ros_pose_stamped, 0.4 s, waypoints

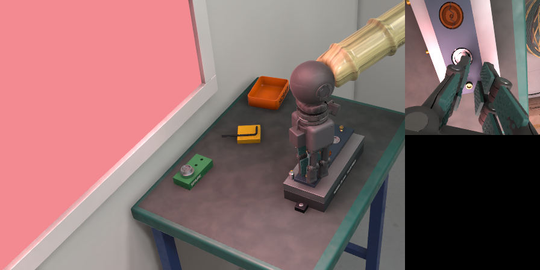R 677 77 887, 0 0 -100, -95 31 0, 18. Camera 120 808 1746, 61 -48 -62, -69 -71 -13
pose: {position: {x: 0.6768, y: 0.0765, z: 0.8871}, orientation: {x: -0.589, y: 0.808, z: -0.001, w: 0.000}}
gripper: {position: 0.0178}

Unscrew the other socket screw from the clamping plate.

pose: {position: {x: 0.6687, y: 0.0853, z: 0.8881}, orientation: {x: -0.191, y: 0.982, z: -0.001, w: -0.001}}
